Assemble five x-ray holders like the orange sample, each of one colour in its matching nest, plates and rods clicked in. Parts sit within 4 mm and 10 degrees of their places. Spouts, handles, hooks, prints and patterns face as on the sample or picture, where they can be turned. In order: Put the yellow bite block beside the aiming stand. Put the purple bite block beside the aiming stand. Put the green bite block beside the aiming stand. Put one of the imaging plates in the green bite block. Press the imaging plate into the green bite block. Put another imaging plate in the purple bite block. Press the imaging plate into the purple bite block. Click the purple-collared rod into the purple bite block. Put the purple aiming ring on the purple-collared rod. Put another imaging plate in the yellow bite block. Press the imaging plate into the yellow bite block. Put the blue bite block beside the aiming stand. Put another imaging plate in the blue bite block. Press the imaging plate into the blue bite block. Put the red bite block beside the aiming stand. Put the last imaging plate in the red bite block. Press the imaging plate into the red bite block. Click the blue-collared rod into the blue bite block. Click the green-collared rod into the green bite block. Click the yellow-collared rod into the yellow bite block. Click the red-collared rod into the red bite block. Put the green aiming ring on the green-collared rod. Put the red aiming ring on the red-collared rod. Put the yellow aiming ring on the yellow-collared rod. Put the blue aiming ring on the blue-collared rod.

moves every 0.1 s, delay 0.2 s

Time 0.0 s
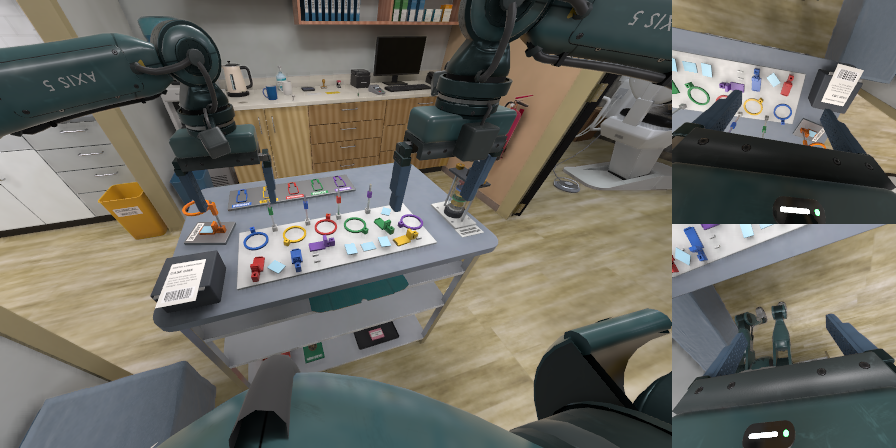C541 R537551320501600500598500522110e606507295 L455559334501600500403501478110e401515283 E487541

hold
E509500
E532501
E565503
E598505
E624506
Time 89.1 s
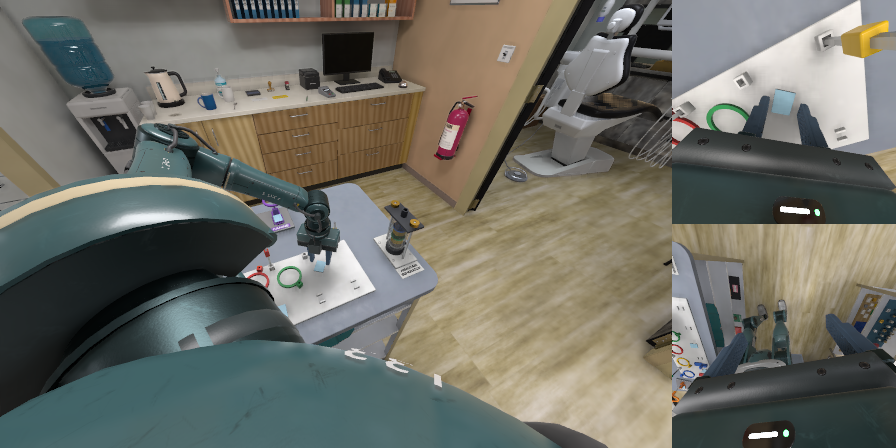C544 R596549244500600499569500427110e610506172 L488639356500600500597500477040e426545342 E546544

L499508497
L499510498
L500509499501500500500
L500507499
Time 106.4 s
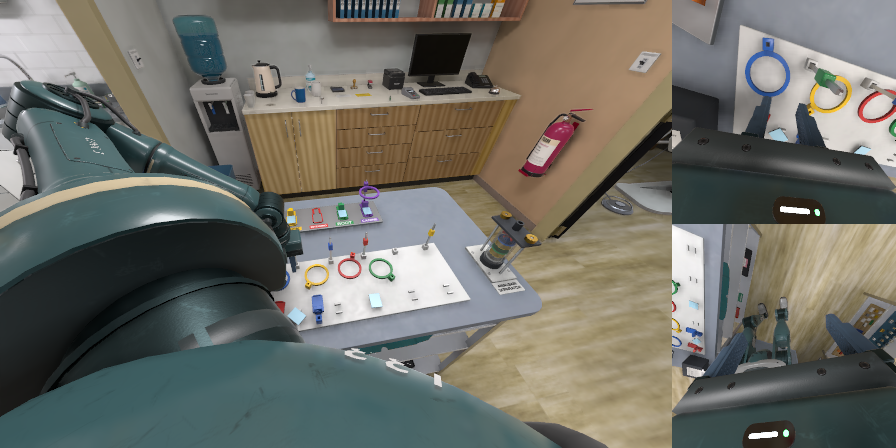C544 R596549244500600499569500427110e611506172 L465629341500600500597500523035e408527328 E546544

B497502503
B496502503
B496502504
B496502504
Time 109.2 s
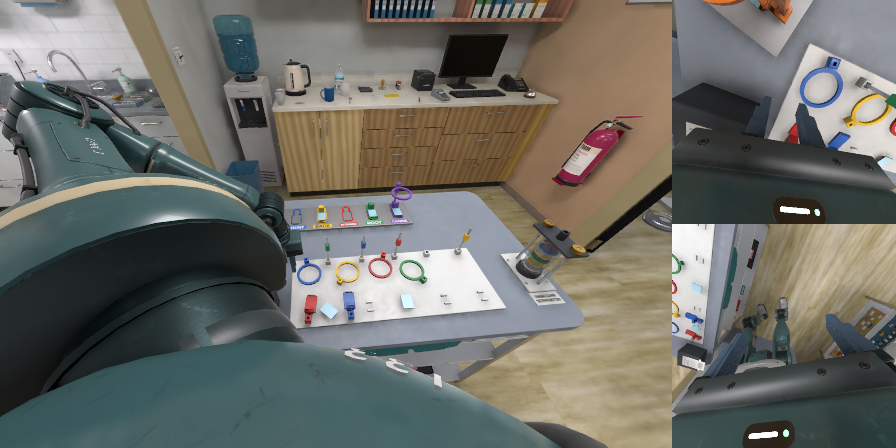C544 R596549244500600499569500427110e611506172 L465629341500600500597500523035e409527328 E546544

hold
B499500501
hold
hold
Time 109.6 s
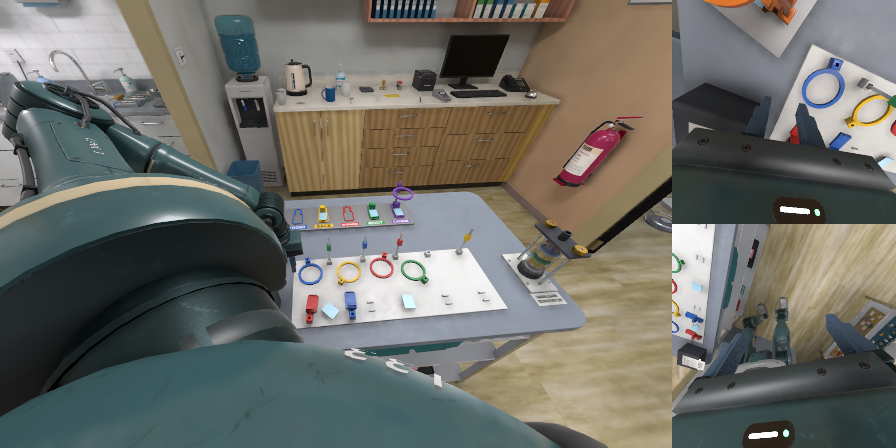C544 R596549244500600499569500427110e611506172 L465629341500600500597500523035e408527328 E546544

hold
hold
L506493497
L515487493500501500500
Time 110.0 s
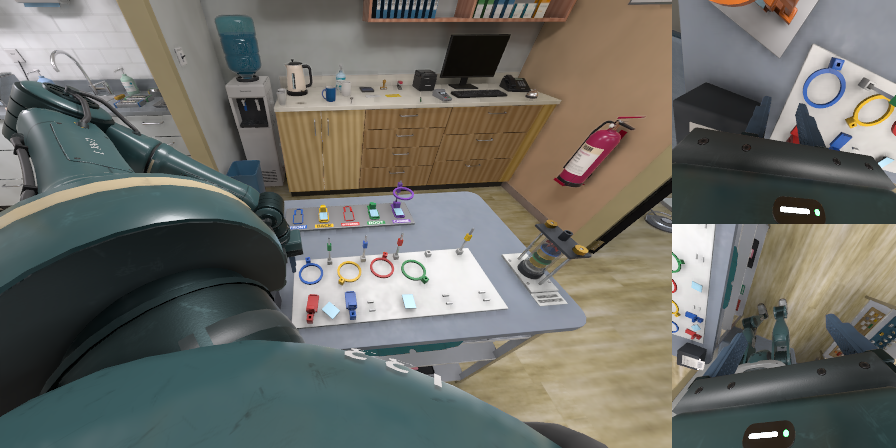C544 R596549244500600499569500427110e610506172 L465629341500600500597500523035e408527328 E546544

L530487487500504500500
L542493481500506500500
L550498478500506500500
L552502477500506500500
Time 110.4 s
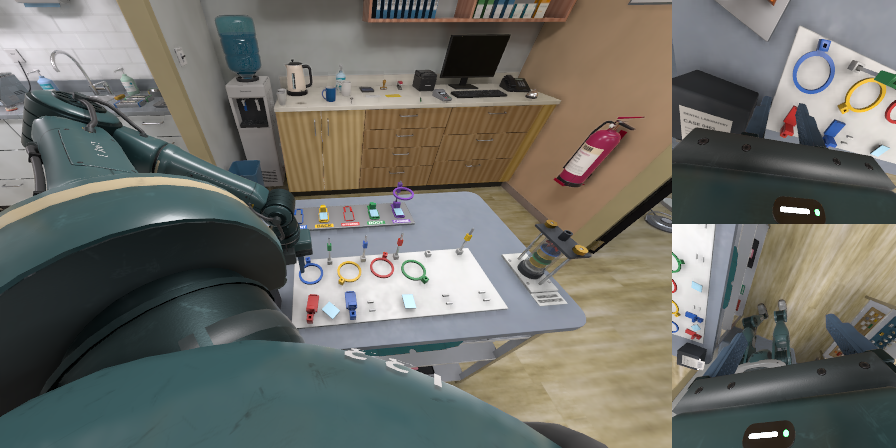C544 R596549244500600499569500427110e611506172 L474625337500600500598500519035e409530330 E546544

L552505476500507500500
L550507477500507500500
L546511479500506500500
L538515482500505500500
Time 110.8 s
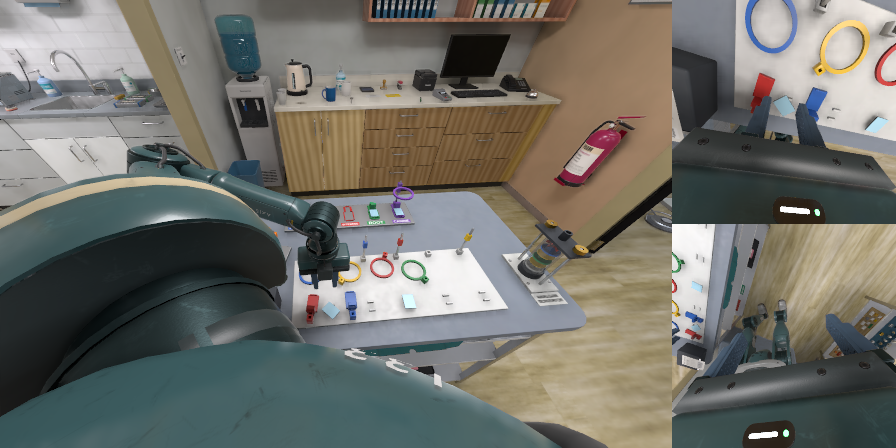C544 R596549244500600499569500427110e611506172 L496626327500600500599500510035e421552338 E546544

L525517488
L513516494
L503511498
Le501498501
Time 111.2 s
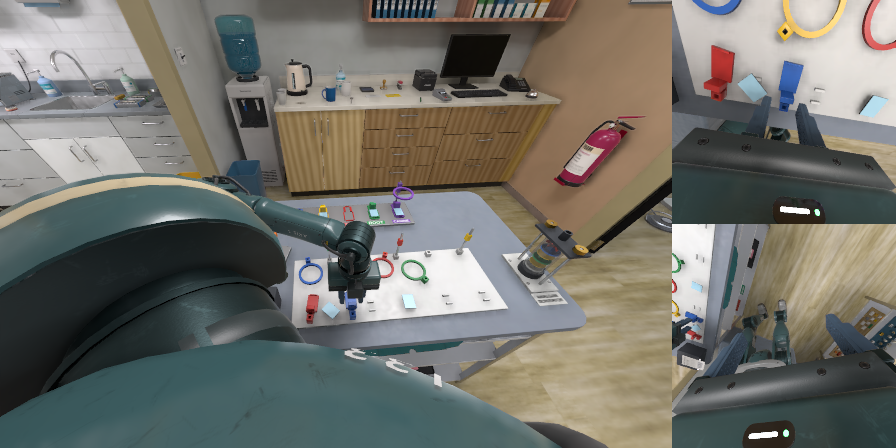C544 R596549244500600499569500427110e610506172 L510633321499600500600501505035e438570341 E546544

hold
hold
L501505501
L501511502501499499500
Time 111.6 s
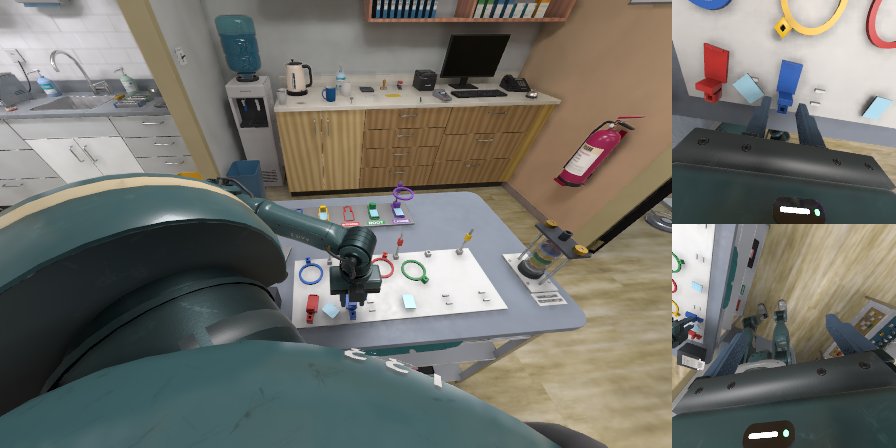C544 R596550244500600499569500427110e610506172 L510635320500600500600500505035e439571341 E546544

L501513501
L501512500
L500509500
L500505500
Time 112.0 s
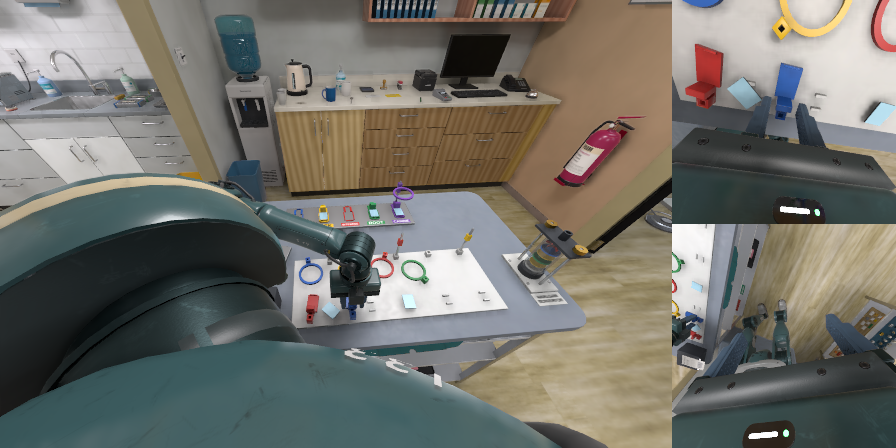C544 R596550244500600499569500427110e611506172 L510639321501600501600499506035e439572340 E546544

hold
hold
L500500500500500500479
hold
hold
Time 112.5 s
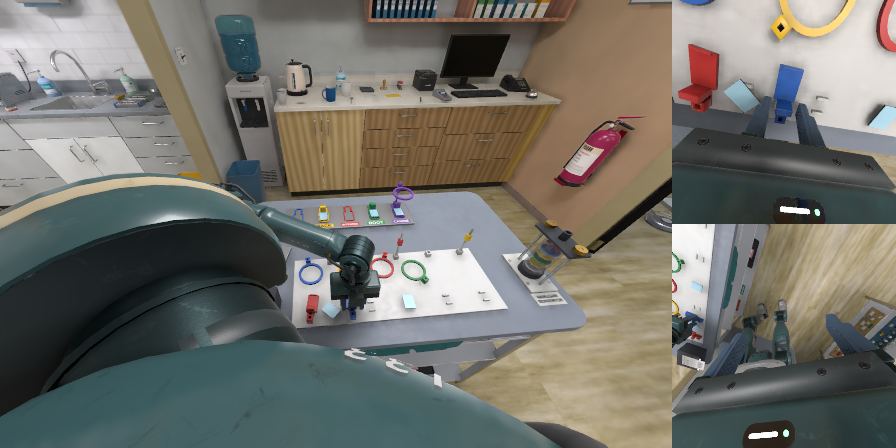C544 R596550244500600499569500427110e611506172 L510641321501600501600499506035e439573340 E546544

hold
hold
hold
L500500500500500500492
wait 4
L500490500500501500500
L500477501500503500500
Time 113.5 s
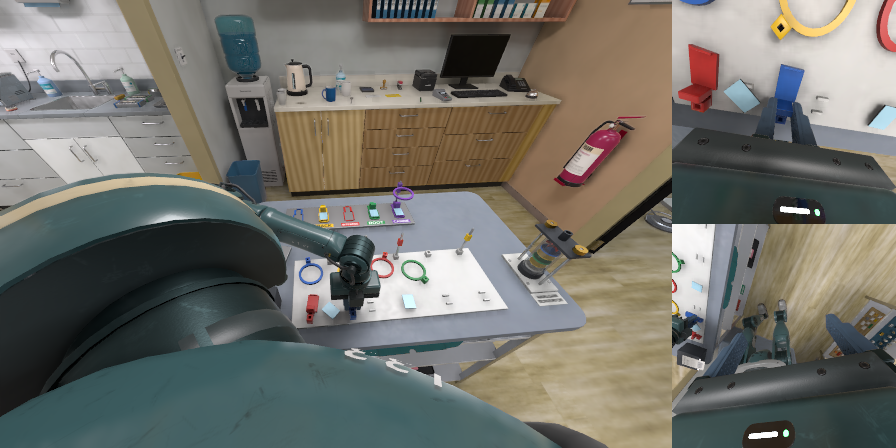C544 R596550244500600499569500427110e611506172 L510641321501600501600499506020e439573340 E546544

L499461504500511500500
L497451507500520500500
L494448512500529500500
L492452517500534500500
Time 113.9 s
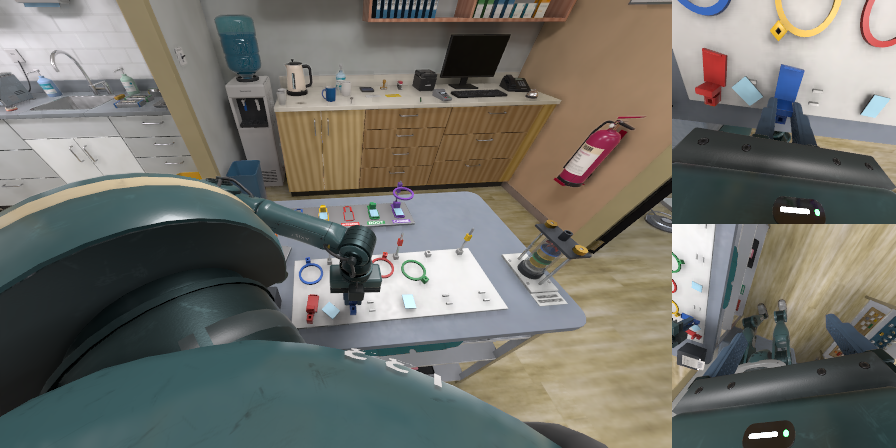C544 R596550244500600499569500427110e610506172 L510632321501600501600499499020e438569341 E546544

L489460524500536500500
L486466531500537500500
L482476537500537500500
L480486542500537500500
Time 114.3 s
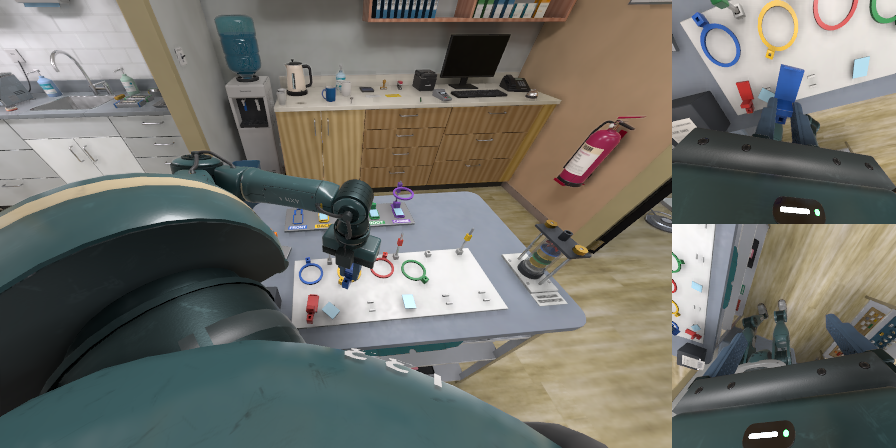C544 R596550244500600499569500427110e610506172 L507611328501600501588499453020e433557344 E546544

L479496545500538500500
L478503546500538500500
L478508546500538499500
L478511545501538499500
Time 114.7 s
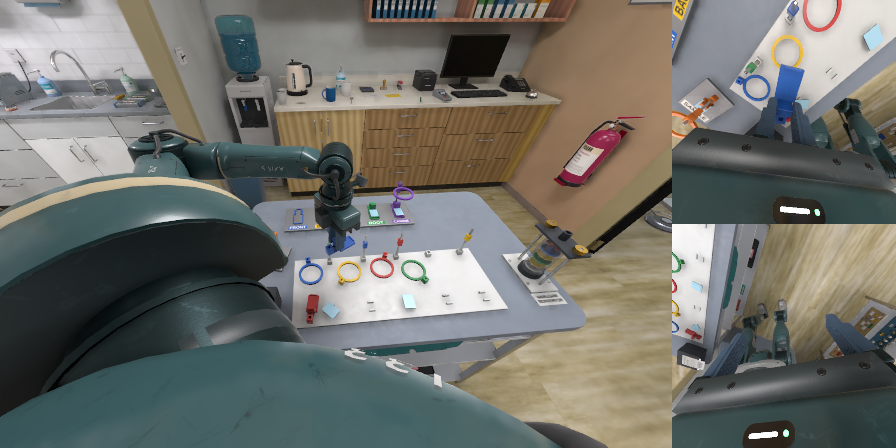C544 R596550244500600499569500427110e611506172 L499604345500600499551499414020e424548341 E546544

L478512544501538500500
L478512544501538500500
L479512545501538500500
L478512545501538500500
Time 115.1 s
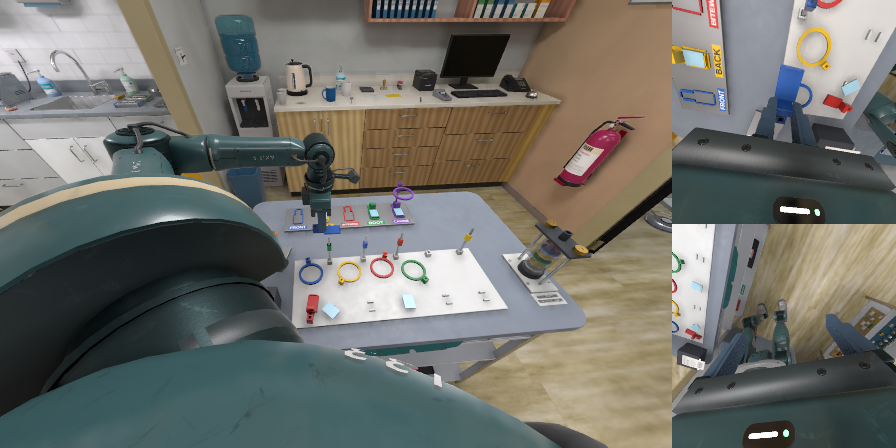C544 R596550244500600499569500427110e611506172 L488608367500600499491499400020e420544338 E546544

L479513545501538500500
L479513544501538500500
L479514544501539500500
L480515544501538500500
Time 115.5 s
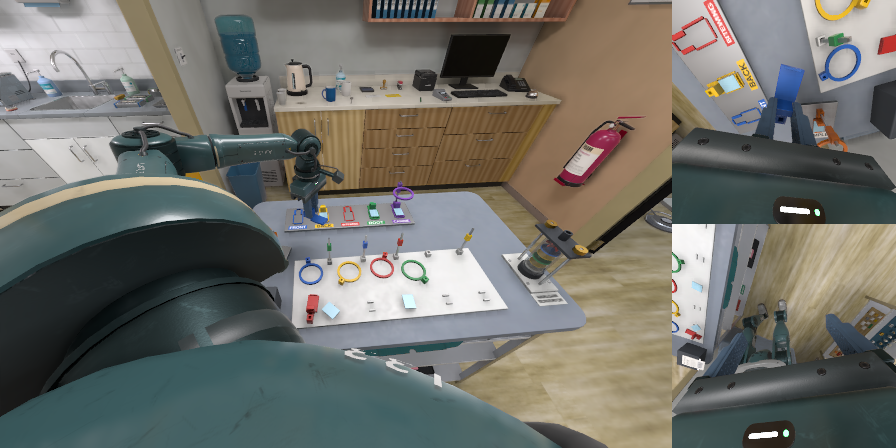C544 R596550244500600499569500427110e611506172 L480613384500600499446500416020e421546339 E546544

L480518543501538500500
L481522542501537500500e526514511
L483529539501532500500
L486533533501524500500
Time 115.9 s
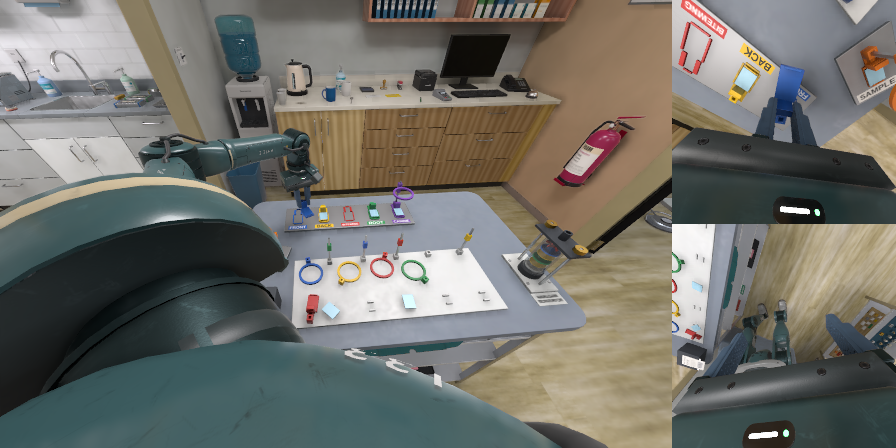C544 R596550244500600499569500427110e610506172 L471620402500600500410500457020e428552342 E546544

L491531520501515501500
L497524508
L500513502501502500500
L500504501500501500500
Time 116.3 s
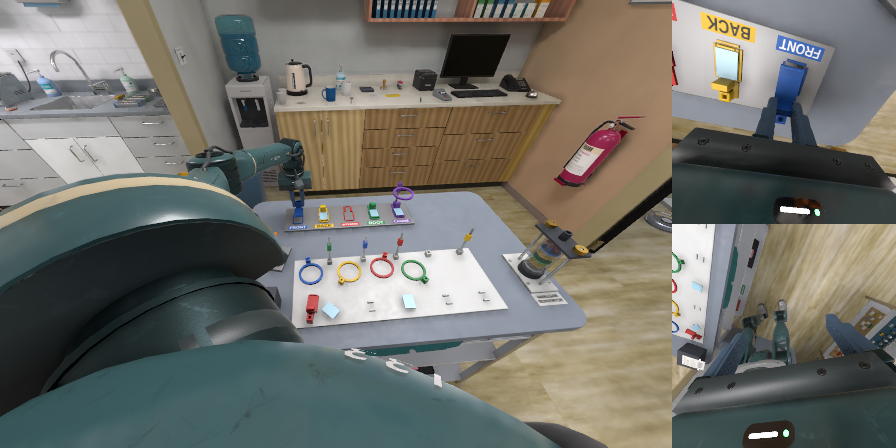C544 R596549244500600499569500427110e610506171 L464633415500600499400500491020e442559346 E546544

hold
L501500500
L500500499501500499500
L498501497503499496500
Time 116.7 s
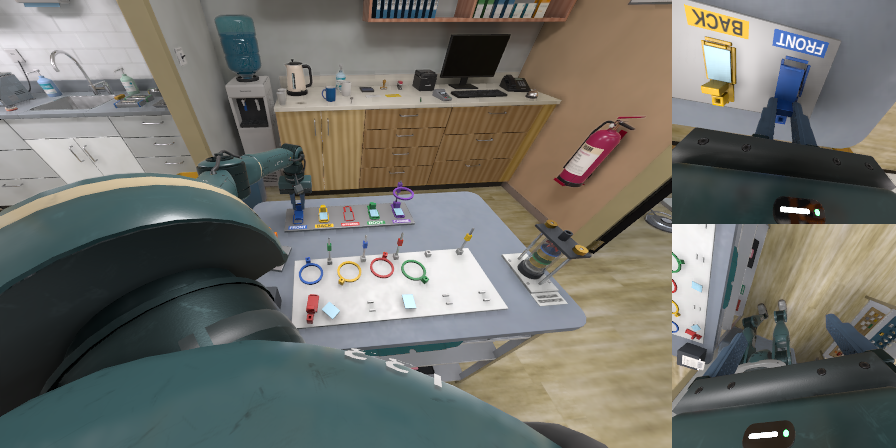C544 R596549244500600499569500427110e611506172 L464636416500600500400500493020e445561347 E546544

L496502495505499494500
L497502496504499494500
L499502498503500496500
L499502499
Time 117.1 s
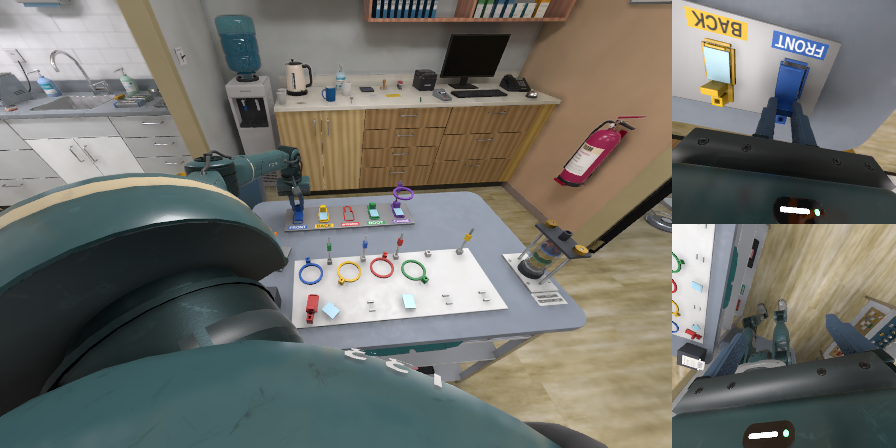C544 R596549244500600499569500427110e610506172 L463636415504600504400505492020e438560345 E546544

L499501499500500500500
L499502499498500502500
L500503500497500504500
L501505500496500505500
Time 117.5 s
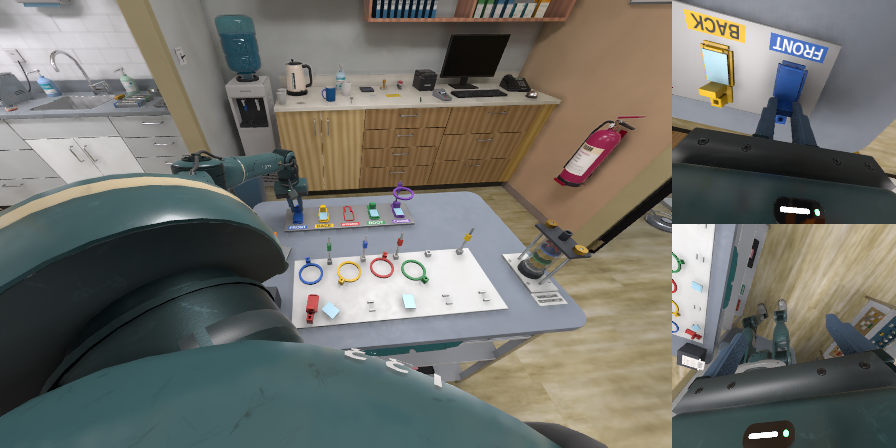C544 R596550244500600499569500427110e610506172 L463637415508599507401508492020e434560344 E546544

L502505501495500505500
hold
L501501500499500502500
hold
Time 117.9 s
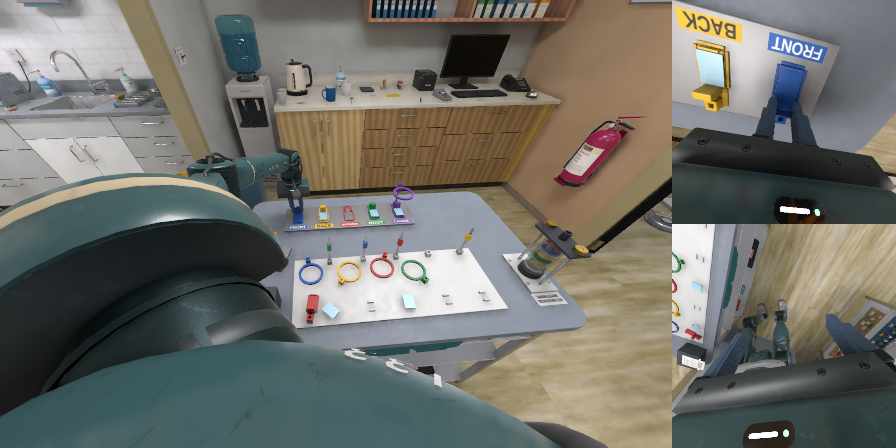C544 R596549244500600499569500427110e611506172 L463639415502600501400502492020e442562346 E546544

hold
L500501500500500499511
hold
hold
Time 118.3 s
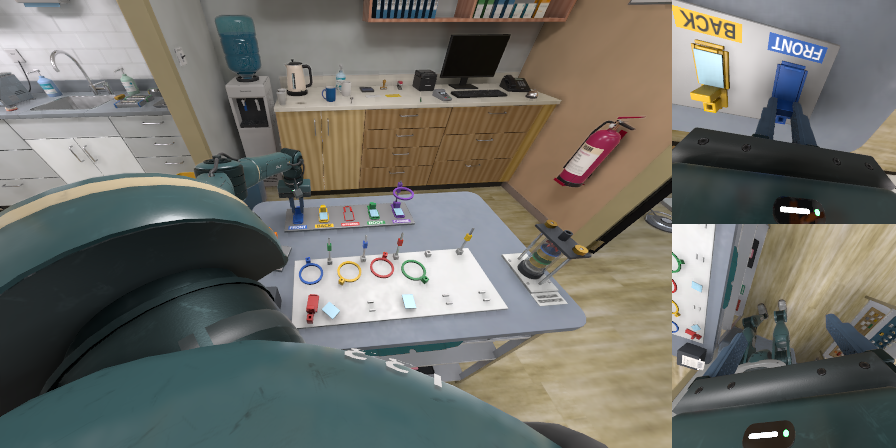C544 R596549244500600499569500427110e610506172 L463639415500600500400500492020e443562346 E546544

hold
hold
hold
L500489500500500500509
L501478497
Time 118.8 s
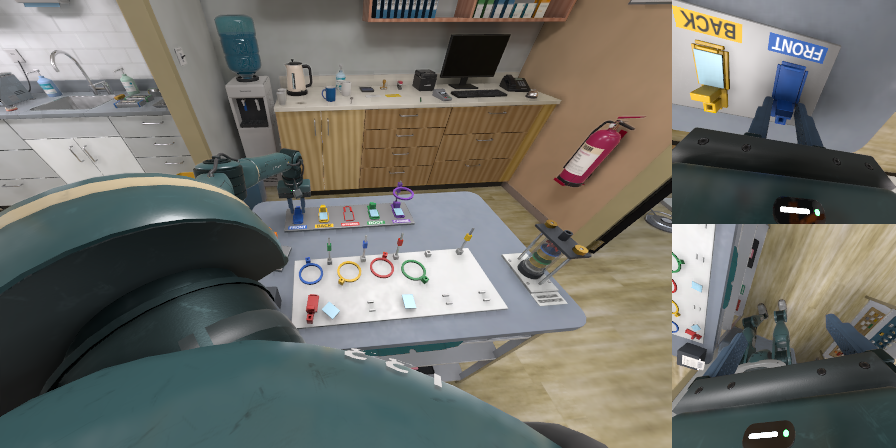C544 R596549244500600499569500427110e610506172 L463639415501600500400501492031e443562346 E546544

L505475484500498500500
L511478469499496500500
L514482458499493500500
L517485450499489500500
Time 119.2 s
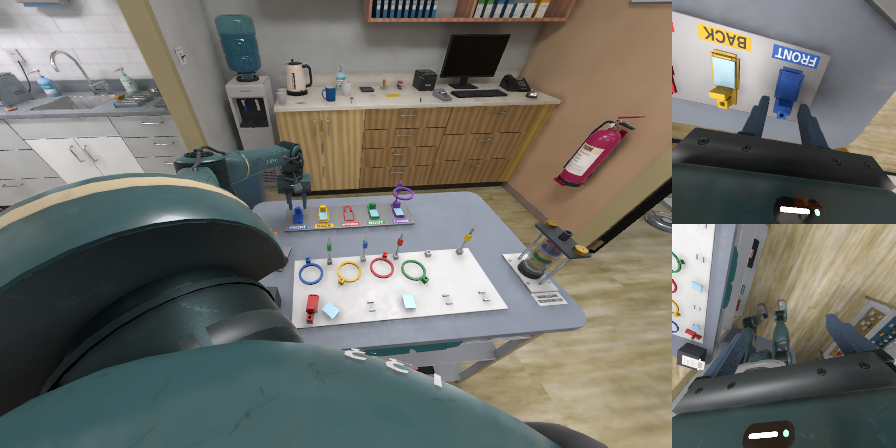C544 R596549244500600499569500427110e610506172 L465631410500600501401500490040e436558345 E546544

L518488445499487500500
L519490444499487499500
L520491444499487499500
L520492445499487500500
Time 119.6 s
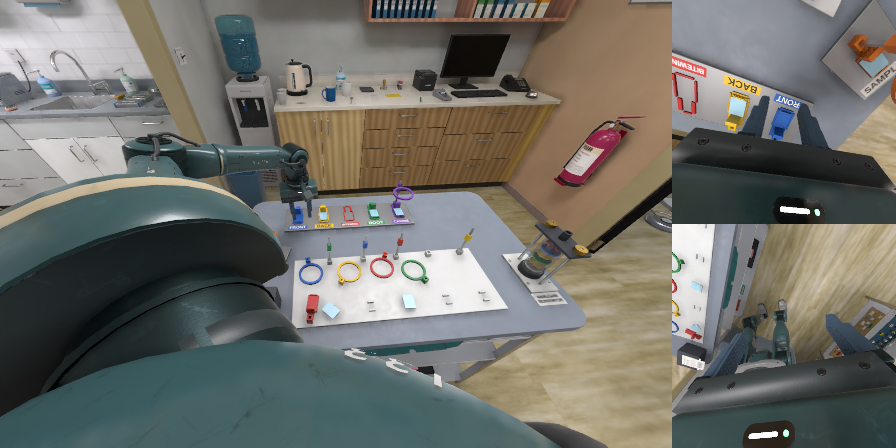C544 R596549244500600499569500427110e611506172 L472624389500600501403500475040e422549340 E546544

L519492444499487500500
L519492444499487500500
L519493445499487500500
L520493445499487500500
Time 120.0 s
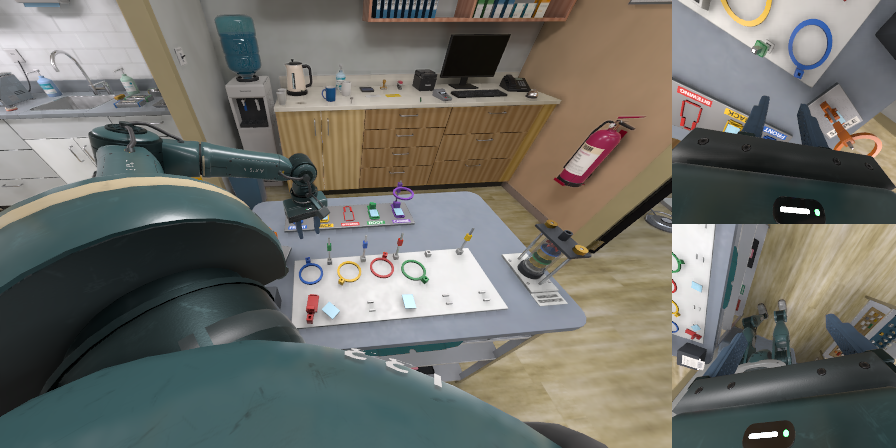C544 R596550244500600499569500427110e610506172 L480621366500600501410500457040e416543336 E546544

L520496445499487500500
L519500446499487500500
L518508446499487500500
L518516448500487500500
